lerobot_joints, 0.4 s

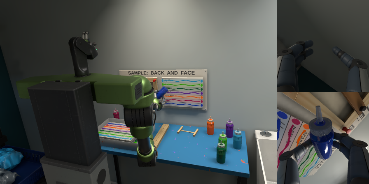R joints -19 20 106 -44 -62 -4, 755 -97 287, 95 8 30, -28 62 73, 41, tips 0 -30 145, 12 28 146, -12 29 146. L joints 20 73 93 0 -84 0, 758 467 749, 80 29 53, 50 18 -85, 46, tips 0 32 145, 12 -31 146, -12 -31 147. Torso joints 540. Base. Camera -678 -573 805, 87 39 -30, 38 -92 -10
{"right_j1.pos": -18.8, "right_j2.pos": 20.1, "right_j3.pos": 106.0, "right_j4.pos": -44.3, "right_j5.pos": -62.1, "right_j6.pos": -3.5, "right_grip.pos": 33, "right_thumb_x.pos": 0.0, "right_thumb_y.pos": -30.0, "right_thumb_z.pos": 145.1, "right_index_x.pos": 11.5, "right_index_y.pos": 28.2, "right_index_z.pos": 145.9, "right_middle_x.pos": -11.5, "right_middle_y.pos": 28.7, "right_middle_z.pos": 146.3, "left_j1.pos": 20.0, "left_j2.pos": 73.2, "left_j3.pos": 93.0, "left_j4.pos": 0.2, "left_j5.pos": -84.0, "left_j6.pos": -0.1, "left_grip.pos": 36, "left_thumb_x.pos": 0.0, "left_thumb_y.pos": 32.0, "left_thumb_z.pos": 145.4, "left_index_x.pos": 11.5, "left_index_y.pos": -30.9, "left_index_z.pos": 146.3, "left_middle_x.pos": -11.5, "left_middle_y.pos": -30.7, "left_middle_z.pos": 146.5, "t1.pos": 539.6, "forward.pos": 0.0, "left.pos": 0.0, "turn_left.pos": 0.0}

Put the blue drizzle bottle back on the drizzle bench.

{"right_j1.pos": -10.8, "right_j2.pos": 21.3, "right_j3.pos": 103.6, "right_j4.pos": -44.8, "right_j5.pos": -61.7, "right_j6.pos": 30.1, "right_grip.pos": 21, "right_thumb_x.pos": 0.0, "right_thumb_y.pos": -20.9, "right_thumb_z.pos": 143.0, "right_index_x.pos": 11.5, "right_index_y.pos": 22.3, "right_index_z.pos": 145.0, "right_middle_x.pos": -11.5, "right_middle_y.pos": 21.8, "right_middle_z.pos": 145.3, "left_j1.pos": 20.0, "left_j2.pos": 73.2, "left_j3.pos": 93.0, "left_j4.pos": 0.2, "left_j5.pos": -84.0, "left_j6.pos": -0.1, "left_grip.pos": 36, "left_thumb_x.pos": 0.0, "left_thumb_y.pos": 32.2, "left_thumb_z.pos": 146.2, "left_index_x.pos": 11.5, "left_index_y.pos": -30.8, "left_index_z.pos": 146.2, "left_middle_x.pos": -11.5, "left_middle_y.pos": -30.6, "left_middle_z.pos": 146.5, "t1.pos": 539.6, "forward.pos": 0.1, "left.pos": 0.0, "turn_left.pos": 0.0}
